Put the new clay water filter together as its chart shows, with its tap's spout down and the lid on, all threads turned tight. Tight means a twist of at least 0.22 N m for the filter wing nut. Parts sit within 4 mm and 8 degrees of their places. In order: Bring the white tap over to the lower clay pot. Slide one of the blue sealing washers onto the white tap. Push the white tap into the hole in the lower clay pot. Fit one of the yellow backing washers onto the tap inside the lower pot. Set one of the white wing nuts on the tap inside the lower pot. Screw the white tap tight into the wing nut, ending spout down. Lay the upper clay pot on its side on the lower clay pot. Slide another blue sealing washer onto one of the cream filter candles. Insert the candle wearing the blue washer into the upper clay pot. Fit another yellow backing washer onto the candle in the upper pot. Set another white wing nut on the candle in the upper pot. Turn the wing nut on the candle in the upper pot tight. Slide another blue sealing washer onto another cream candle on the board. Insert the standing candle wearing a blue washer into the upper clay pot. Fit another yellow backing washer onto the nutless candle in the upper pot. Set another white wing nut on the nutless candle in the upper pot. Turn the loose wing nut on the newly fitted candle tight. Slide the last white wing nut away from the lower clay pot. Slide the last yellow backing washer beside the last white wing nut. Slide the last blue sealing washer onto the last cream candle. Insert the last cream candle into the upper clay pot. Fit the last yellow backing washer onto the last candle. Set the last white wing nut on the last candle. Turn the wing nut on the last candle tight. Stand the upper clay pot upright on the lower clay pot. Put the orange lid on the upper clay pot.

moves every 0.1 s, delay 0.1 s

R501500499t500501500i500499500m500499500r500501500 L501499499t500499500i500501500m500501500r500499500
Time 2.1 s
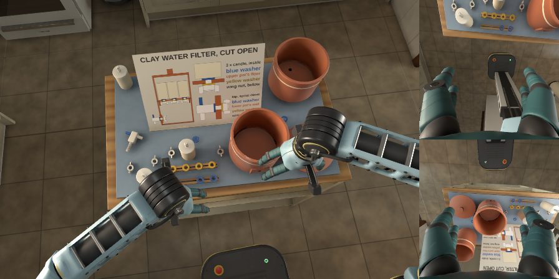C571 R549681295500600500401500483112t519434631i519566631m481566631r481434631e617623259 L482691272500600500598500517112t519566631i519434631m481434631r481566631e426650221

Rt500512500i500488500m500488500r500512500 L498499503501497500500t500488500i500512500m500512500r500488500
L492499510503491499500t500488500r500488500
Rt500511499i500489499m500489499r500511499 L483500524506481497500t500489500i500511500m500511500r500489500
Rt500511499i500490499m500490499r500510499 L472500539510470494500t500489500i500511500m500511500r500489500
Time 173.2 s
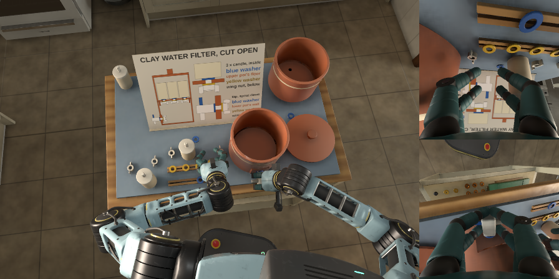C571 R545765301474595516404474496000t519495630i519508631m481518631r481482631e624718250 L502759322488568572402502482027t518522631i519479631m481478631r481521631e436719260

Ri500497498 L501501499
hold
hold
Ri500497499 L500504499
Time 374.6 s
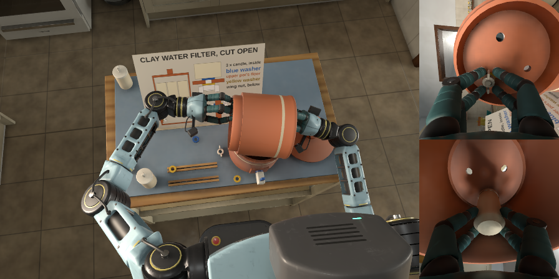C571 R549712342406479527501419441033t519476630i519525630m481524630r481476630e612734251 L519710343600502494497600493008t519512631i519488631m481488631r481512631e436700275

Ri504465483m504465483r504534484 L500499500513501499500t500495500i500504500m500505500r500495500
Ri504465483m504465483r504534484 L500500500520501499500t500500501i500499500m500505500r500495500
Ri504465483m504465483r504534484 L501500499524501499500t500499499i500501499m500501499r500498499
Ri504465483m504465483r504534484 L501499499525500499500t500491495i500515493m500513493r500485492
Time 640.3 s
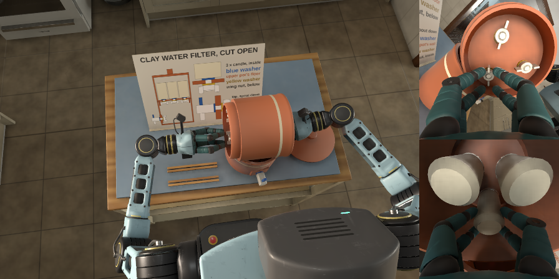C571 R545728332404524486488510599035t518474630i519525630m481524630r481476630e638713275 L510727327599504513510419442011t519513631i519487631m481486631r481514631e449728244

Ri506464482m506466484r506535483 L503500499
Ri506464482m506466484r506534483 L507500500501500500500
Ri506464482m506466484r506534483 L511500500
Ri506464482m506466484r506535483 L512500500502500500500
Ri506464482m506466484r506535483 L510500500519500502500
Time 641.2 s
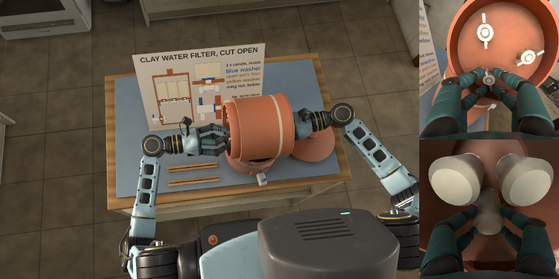C571 R545728332404524485488510599035t518474630i519525630m481524630r481476630e638713275 L514727328599503513513453413012t519513631i519486631m481489630r481514631e453729244

Ri506464482m506466483r506535483 L501499500577503510500
Ri506464482m506466483r506535483 L501499499577503510500i500502500m500499501
Ri506464482m506466484r506535483 L501500499577502511500r500498500
Ri506464482m506466484r506535483 L501502499577502511500r500499501
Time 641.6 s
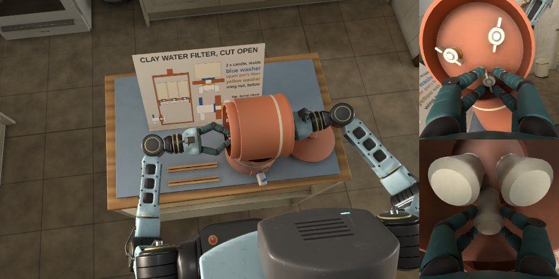C571 R545728332404524486488510599035t518474630i519525630m481524630r481476630e638713275 L514727328599503513511536407012t519513631i519486631m481486631r481513630e457731244

Ri506464482m506466484r506535483 L501502500577503510500i500502500
Ri506464482m506466484r506535483 L501501500577503510500
Ri506464482m506466484r506535483 L501501500577503510500r500502501
Ri506464482m506466484r506535483 L501500500577503510500r500502501
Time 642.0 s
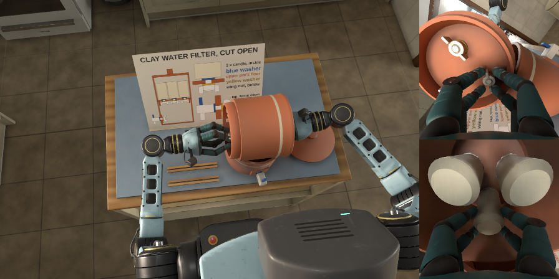C571 R545728332404524486488510599035t518474630i519525630m481524630r481476630e638713275 L514727328599503513501594466011t519513631i519487632m481486632r481512631e460732244

Ri506464482m506466484r506535483 L501499499577503510500i500502499
Ri506464482m506466484r506535483 L501499499577502510500
Ri506464482m506466484r506535483 L501500499575502510500t500503501
Ri506464482m506466484r506535483 L498500499558501508500t500504501i500501499
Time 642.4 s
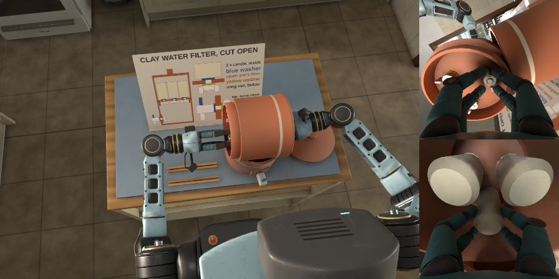C571 R545728332404524486488510599035t518474630i519525630m481524630r481476630e638713275 L514727328599503513491587548007t519510630i519487631m481486632r481515632e463732245

Ri506464482m506466484r506535483 L493500498535501505500t500505501r500498498
Ri506464482m506466484r506535483 L489499497510500502500
Ri506464482m506466484r506535483 L486499497492500499500t500505501r500496498
Ri506464482m506466484r506535483 L489499497470499496500t500503501
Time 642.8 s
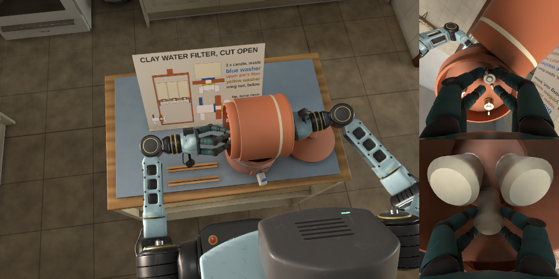C571 R545729332404524486488510599035t518474630i519525630m481524630r481476630e638714275 L512727328599504513488562577012t519514631i519486631m481486632r481516631e464732244

Ri506464482m506466484r506535483 L493499498451498493500t500499501i500501500r500498500
Ri506464482m506466484r506535483 L497500499436498491500t500498500i500499500
Ri506464482m506466484r506535483 L499500499428498490500r500501500
Ri506464482m506466484r506535483 L500500499426498490500
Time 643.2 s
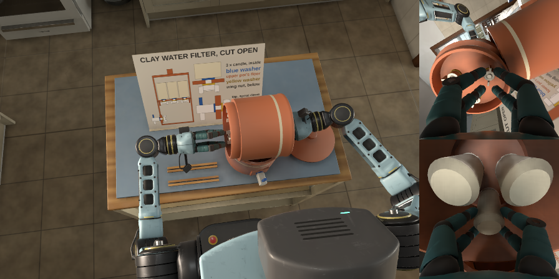C571 R545729332404524486488510599035t518474630i519525630m481524630r481476630e638714275 L510727327599503513492593535011t519514632i519487631m481486632r481513631e461732244

Ri506464482m506466484r506535483 L500499499425497490500
Ri506464482m506466484r506535483 L500499499425497490500
Ri506464482m506466483r506535482 L500499498425497490500
Ri506464482m506466483r506535482 L500500498425497490500
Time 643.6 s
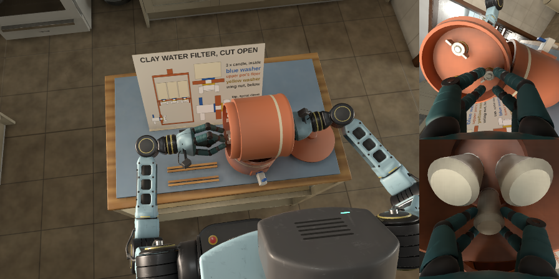C571 R545729332404524486488510599035t518474630i519525630m481524630r481476630e638714275 L510727327599504513503589454011t519514631i519486631m481486632r481514631e458731244

Ri506464482m506466484r506535483 L500500499425497490500
Ri506464482m506466484r506535483 L500500499425497489500
Ri506464482m506466484r506535483 L500500499425497489500
Ri506464482m506466483r506535482 L500499499425497489500
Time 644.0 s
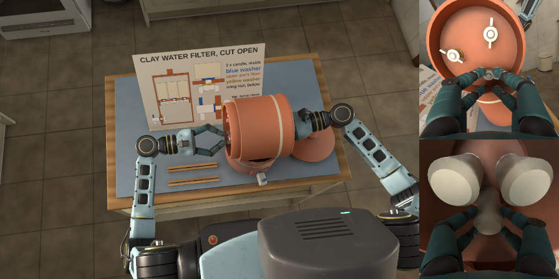C571 R545729332404524486488510599035t518474630i519525630m481524630r481476630e638714275 L510727327599504513512525404011t519514631i519486631m481486632r481514631e454730244

Ri506464482m506466483r506535482 L500499499425497490500
Ri506464482m506466483r506535482 L500499499425497490500
Ri506464482m506466484r506535483 L500500498427498490500
Ri506464482m506466484r506535483 L502500499446498492500
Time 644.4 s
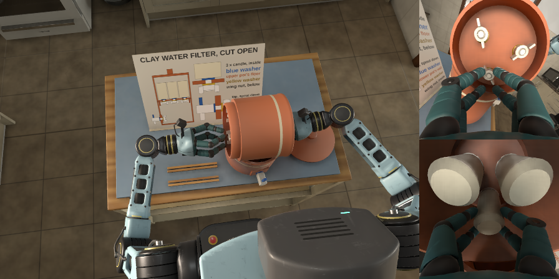C571 R545729332404524486488510599035t518474630i519525630m481524630r481476630e638714275 L510727327599503513513445418011t519514631i519486631m481486632r481514631e450728244

Ri506464482m506466483r506535482 L505500499471499496500
Ri506464482m506466483r506535482 L508499500
Ri506464482m506466483r506535482 L512499500499500500500
Ri506464482m506466483r506535482 L512500500
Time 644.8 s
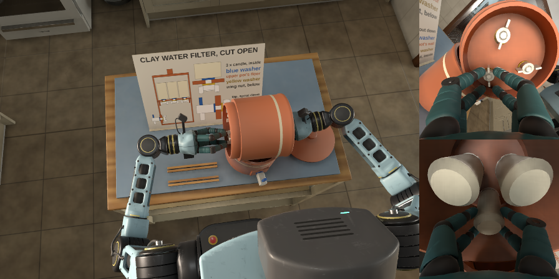C571 R545729332404524486488510599035t518474630i519525630m481524630r481476630e638714275 L511727327599503513510419442011t519514631i519486631m481486632r481514631e448727244

Ri506464482m506466483r506535482 L511500500
Ri506464482m506466483r506535482
Ri506464482m506466483r506535482 L505500499m500498500
Ri506464482m506466483r506535482
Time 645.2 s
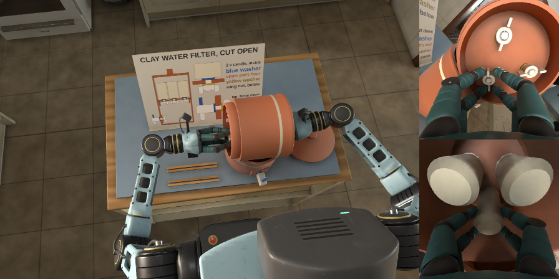C571 R545728332404524486488510599035t518474630i519525630m481524630r481476630e638713275 L514727328599503513510419442011t519514631i519486631m481489631r481514631e449727245

Ri506464482m506466483r506535482 Lm500496501
Ri506464482m506466483r506535482
Ri506464482m506466483r506535482 Lm500494502
Ri506464482m506466483r506535482 Lt500495500i500504501m500501502r500496501
Ri506464482m506466483r506535482 Lm500502501r500496500
Ri506464482m506466483r506535482 L501500499t500494500i500504500m500503501r500495500
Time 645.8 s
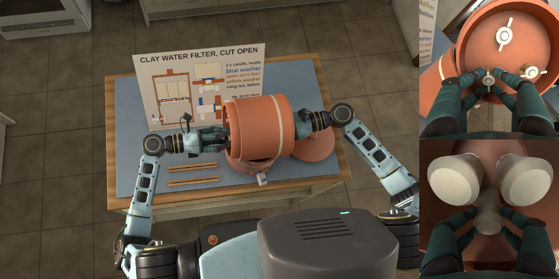C571 R545728332404524486488510599035t518474630i519525630m481524630r481476630e638713275 L514727328599503513510419442010t519513631i519487631m481490630r481513631e449728245

Ri506464482m506466483r506535482 Lt500494500i500506500m500499501r500495500
Ri506464482m506466483r506535482 L501499498503500500500i500506500m500499500r500498500
Ri506464482m506466483r506535482 L501499498510500501500t500493496i500512495m500511495r500489495
Ri506464482m506466483r506535482 L501500498517501502500t500485491i500525485m500524486r500477486
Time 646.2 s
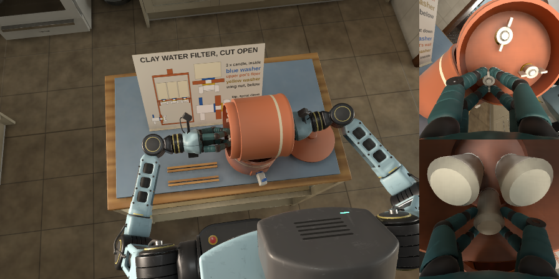C571 R545728332404524486488510599035t518474630i519525630m481524630r481476630e638713275 L514727328599503513510419442001t519507632i519490632m481491631r481509632e449728245

Ri506464482m506466483r506535482 L501500499522501503500t500481488i500532478m500530481r500471481
Ri506464482m506466483r506535482 L500500499524501504500t500486492i500526484m500523486r500477486
Ri506464482m506466483r506535482 L500499499525501504500
Ri506464482m506466483r506535482 L500499498525501503500i500525485
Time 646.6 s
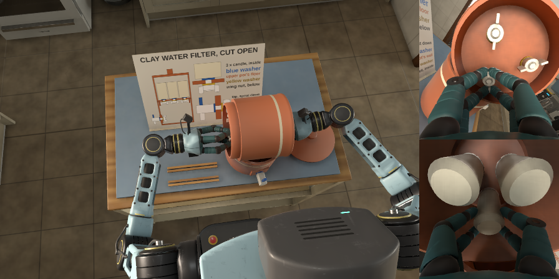C571 R545729332404524486488510599035t518474630i519525630m481524630r481476630e638714275 L515728328599503513512433426000t519506630i519492631m481494630r481508631e451728245

Ri506464482m506466483r506535482 L500499498525501503500m500522487
Ri506464482m506466483r506535482 L500499498525501503500
Ri506464482m506466483r506535482 L500499498525501503500
Ri506464482m506466483r506535482 L500499499525501503500t500484490i500528481m500525484r500474483
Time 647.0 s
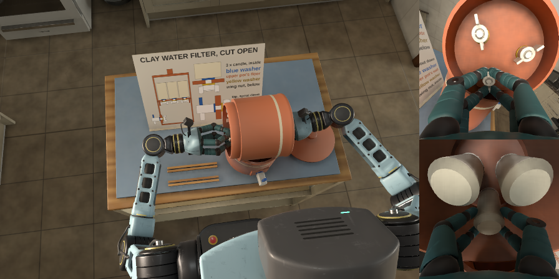C571 R545729332404524486488510599035t518474630i519525630m481524630r481476630e638714275 L515727328599503513513456411000t519506630i519492631m481494630r481508631e452729245

Ri506464482m506466483r506535482 L500499499525501503500t500482489i500531478m500528481r500471480
Ri506464482m506466483r506535482 L500499499525501503500t500480488i500534476m500531479r500468478
Ri506464482m506466483r506535482 L499499499525501503500m500531478
Ri506464482m506466483r506535482 L499499499524501503500
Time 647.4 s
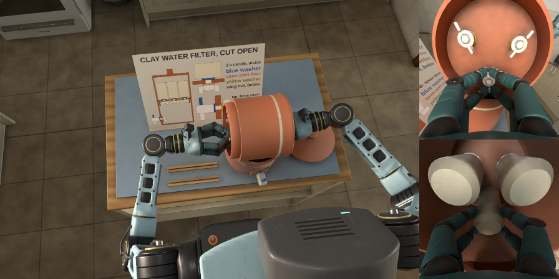C571 R545729332404524486488510599035t518474630i519525630m481524630r481476630e638714274 L515727328599503513513483402000t519505630i519492631m481494630r481508630e454729245

Ri506464482m506466483r506535482 L499499498524501503500
Ri506464482m506466483r506535482 L499499498525501503500
Ri506464482m506466483r506535482 L499499499525501503500
Ri506464482m506466483r506535482 L499499499525501503500
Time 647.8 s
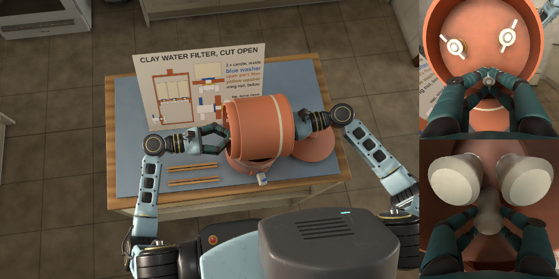C571 R545729332404524486488510599035t518474630i519525630m481524630r481476630e638714274 L515727328599503513512509401000t519505630i519492631m481494630r481508630e455730244

Ri506464482m506466483r506535482 L499499499525501503500
Ri506464482m506466483r506535482 L500500498525501503500
Ri506464482m506466483r506535482 L500500498525501503500
Ri506464482m506466483r506535482 L500500498524500503500
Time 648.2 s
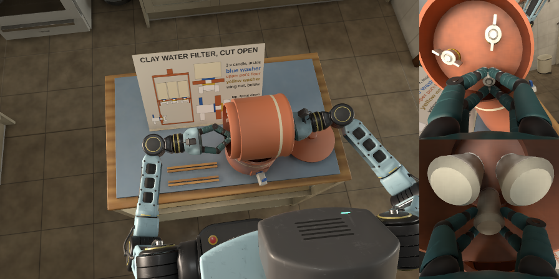C571 R545729332404524486488510599035t518474630i519525630m481524630r481476630e638714274 L515727328599504512510536407000t519505630i519492631m481494630r481508630e456730245

Ri506464482m506466483r506535482 L500500499519500502500
Ri506464482m506466483r506535482 L500500499515500501500
R500499499500500500500i506464482m506466483r506535482 L500499499498500500500
Ri506464482m506466483r506535482 L500499499494500499500t500481489i500534475m500529479r500468477
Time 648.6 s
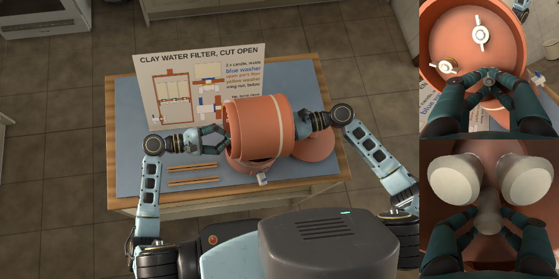C571 R545729332404524486488510599035t518474630i519525630m481524630r481476630e638714275 L515727328599504513508555417000t519505630i519491631m481495630r481508631e457730244

Ri506464482m506466483r506535482
Ri506464482m506466483r506535482
Ri506464482m506466483r506535482
Ri506464482m506466483r506535482
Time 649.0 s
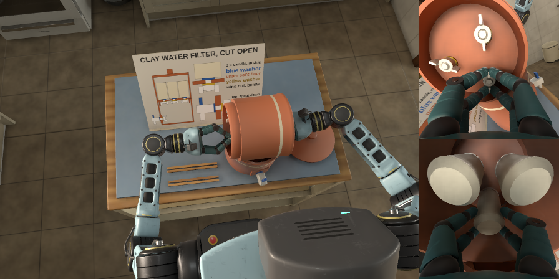C571 R545729332404524486488510599035t518474630i519525630m481524630r481476630e638714274 L515727328599505512508550414000t519506630i519492631m481494630r481508630e456730245

Ri506464482m506466483r506535482 L500499498503500500500
Ri506464482m506466483r506535482 L500499498506500500500
Ri506464482m506466483r506535482 L500500498508500501500t500483491i500530480m500526483r500472482
Ri506464482m506466483r506535482 L500500498509500501500t500482489i500532477m500528480r500469479
Ri506464482m506466483r506535482 L500500499509500501500t500481488i500534475m500530479r500468477
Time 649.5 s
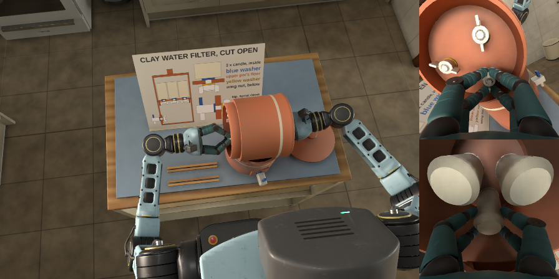C571 R545729332404524486488510599035t518474630i519525630m481524630r481476630e638714274 L515727328599505513508555417000t519505630i519492631m481495630r481508630e457730244

R500499499500500500500i506464482m506466483r506535482 L500499499500500500500t500481489
Ri506464482m506466483r506535482
Ri506464482m506466483r506535482
Ri506464482m506466483r506535482
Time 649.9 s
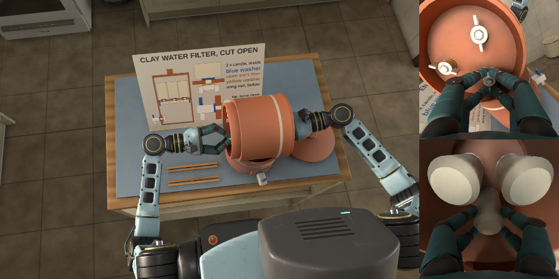C571 R545729332404523486488510599035t518474630i519525630m481524630r481476630e638714274 L515727328599505513507555417000t519505630i519492631m481495630r481508630e456730245

Ri506464482m506466483r506535482
Rt499522493i505465483m505467484r505534483 Lt500482490i500533477m500528481r500469479
Rt499511497i503482494m503483494r503517494 Lt500491496i500517491m500515492r500484492
Rt500499500i500501500m500501500r500499500 Lt500501500i500499500m500499500r500501500
Rt500498500i500502500m500502500r500498500 Lt500502500i500498500m500498500r500502500
Rt500497500i500503500m500503500r500497500 Lt500504500i500496500m500496500r500504500
Lt500512500i500489500m500487500r500512500
Lt500514500i500487500m500486500r500516500
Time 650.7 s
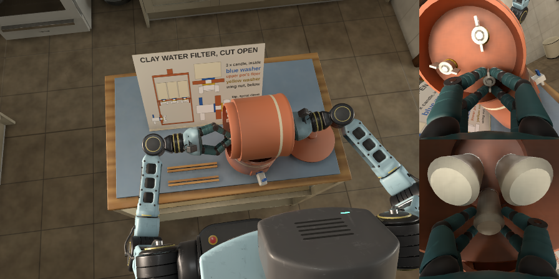C571 R545729332404523486488510599041t518471631i519528630m481527630r481472631e638714274 L515727328599505513508556417006t519509630i519488631m481491630r481511630e456730245

Li500492500m500489501r500517501
Lt500504501r500518502
Lr500519502
Lr500520502
R503500499 L498502497r500521503
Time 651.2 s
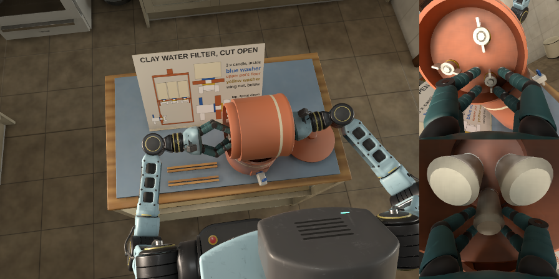C571 R545729332404524486488510599043t518470631i519529630m481528630r481472631e638714275 L514727328599505513508556418027t519522631i519478631m481479631r481516628e456730245

R509500499 L494502496r500522503
R521499501 L482502495500499501500r500523504
R537497504 L468502494499497504500r500522504
R548493506504499500500 L453503493499493510500r500521503
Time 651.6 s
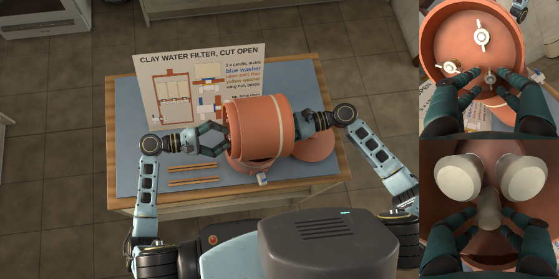C571 R549729332404524486488510599043t518470631i519529630m481528630r481472631e639713274 L512726328599505513508556418027t519522631i519478631m481478631r481522630e456730244

R553488507510498501500m500501500r500499500 L440502492498488516500r500511502
R547481506521495503500i500501500m500502500r500498500 L432501493499483522500r500491500
R537474504532492504500t500499500 L429501493498480527500r500485499
R526469503542489505500m500502501 L428501494498478530500r500487499
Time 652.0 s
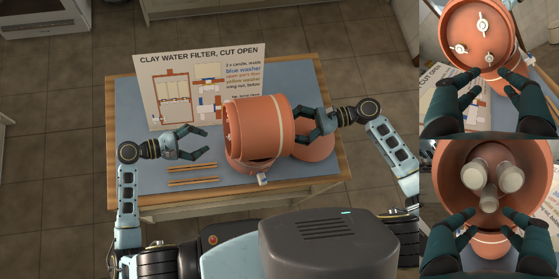C571 R564725335404524487485496599043t518470631i519530630m481529630r481471631e645709271 L493728326594523526509556418027t519522631i519478631m481478631r481533632e447727237

R518466502548488506500 L428501495498477532500r500492499
R512466502551487506500i500501501e501498501 L430501496498477531500
R507466500552487506500 L434501496498478530500
R501466499553487506500 L446501496498482525500
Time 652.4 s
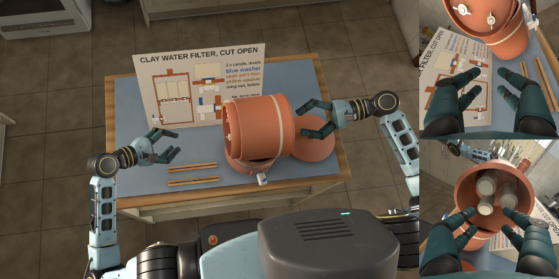C571 R570714336404525487475447581045t518469631i519531631m481531631r481470631e646707270 L470729325572552546510558419027t519522631i519478631m481478631r481523631e436719226

R493467498553486506500 L460501497499487519500
R487468498551486506500 L475500498499492511500
R484470497549487506500
R485474498542489505500
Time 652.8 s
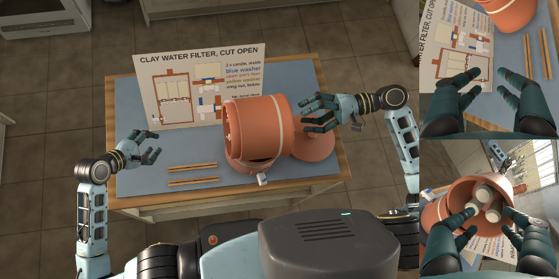C571 R568704335404527488470411534045t518469631i519531631m481531631r481470631e644709271 L457730325553565554510559420027t519522631i519478631m481478631r481522631e432714221

R489480498532492504500 L499500499500499501500
R493487498521495502500
hold
L500499499
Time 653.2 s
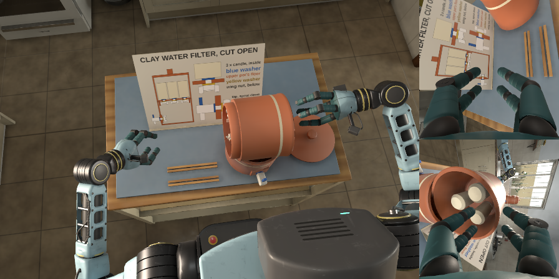C571 R565698335405528489472404498045t518469631i519531631m481531631r481470630e641711274 L456730325551566555511558420027t519522631i519478631m481478631r481522631e431713221

hold
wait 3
R501500498
hold
R501500499
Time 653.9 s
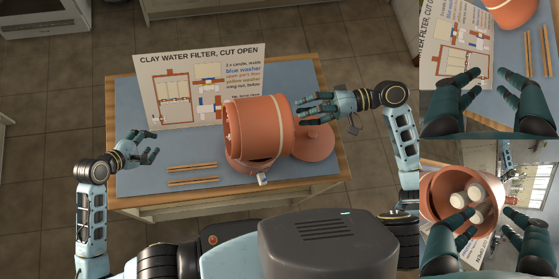C571 R565698335405528489473404496045t518469631i519531631m481531631r481470630e641711274 L456730325551566555511558420027t519522631i519478631m481478631r481522631e431713221

R501500499
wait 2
R496499499500499500500t500504501i500495500m500495500r500504501
R490498498
R482497497t500505501i500495500m500495500
R474497496t500506499i500491498m500491498r500508498e495501509
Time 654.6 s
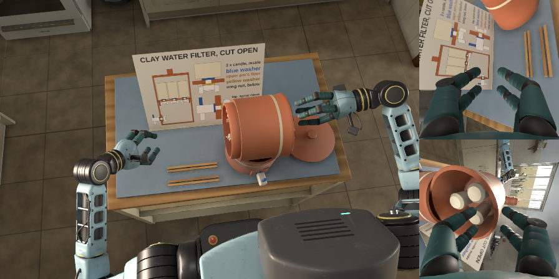C571 R564697335405528488473404496040t518472631i519528631m481528631r481473631e640711275 L456730325551566555511558420027t519522631i519478631m481478631r481522631e431713221

R469497495t500501500i500498500m500499500r500501500e493501510
R466498494
R466498494500500500500
R467498494r500499500
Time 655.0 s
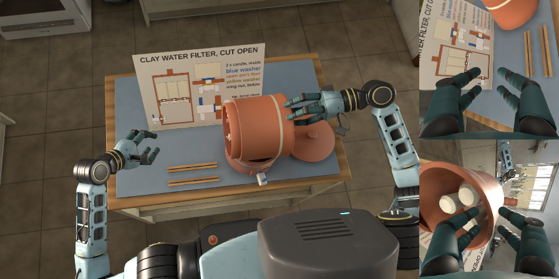C571 R555697334405528488472404496032t518475631i519524631m481524631r481476631e638712278 L456730325551566555511558420027t519522631i519478631m481478631r481522631e431714221

R472498495i500501500
R479499496
R487499497
hold
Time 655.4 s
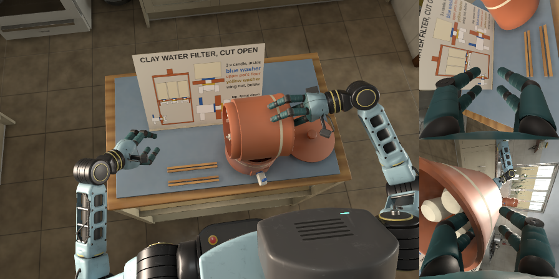C571 R545697333405528488472404496034t518475632i519525631m481525631r481475631e634713281 L456730325551566555511558420027t519522631i519478631m481478631r481522631e431713221

hold
hold
hold
Rt500506500i500494500m500495500r500505500
hold
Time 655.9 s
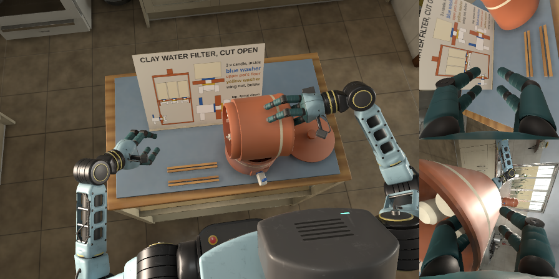C571 R543696333405528488472404496034t518475632i519525631m481525631r481475631e634714281 L456730325551566555511558420027t519522631i519478631m481478631r481522631e431713221

Rt500506500i500494500m500495500r500505500
Rt500506500i500494500m500495500r500505500
Rt500506500i500494500m500495500r500505500
Rt500506500i500494500m500495500r500505500
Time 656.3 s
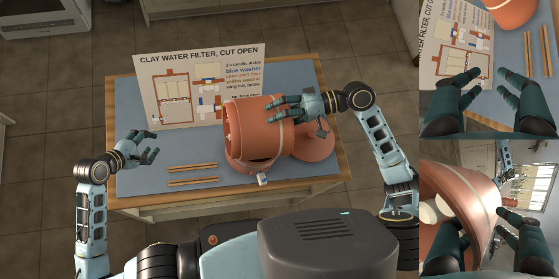C571 R543696333405528488472404496020t518482632i519518631m481519631r481481631e634714281 L456730325551566555511558420027t519522631i519478631m481478631r481522631e431713221

Rt500506500i500494500m500495500r500505500
Rt500506500i500497500m500495500r500505500
Rt500506499i500500499m500497500r500505500
Rt500506499i500500499m500500499r500505500
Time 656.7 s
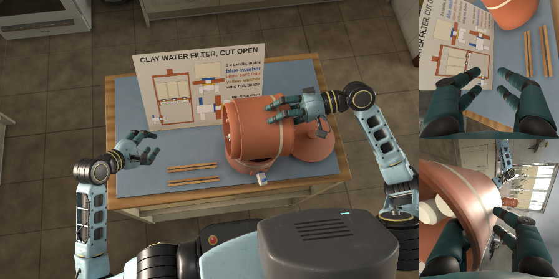C571 R543696332405528488473404496008t518490632i519514632m481515632r481487631e634714281 L456730325551566555511558420027t519522631i519478631m481478631r481522631e431713221

Rm500500499r500505500
Rt501500500r500505500
Rt500499500r500505500
Rt500506497i500491497m500492497r500506497
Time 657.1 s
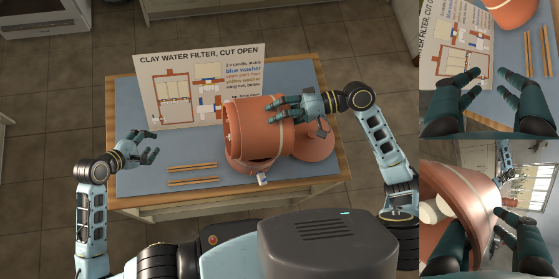C571 R543697333405528488472404496005t519493631i519515631m481516631r481492631e634714281 L456730325551566555511558420027t519522631i519478631m481478631r481522631e431714221

Rt500515493i500478490m500478490r500519489
Rt500517491i500474486m500474487r500523485
R500499499500500499500i500475487
R499498499500500497500
R495496498501500495500m500477488
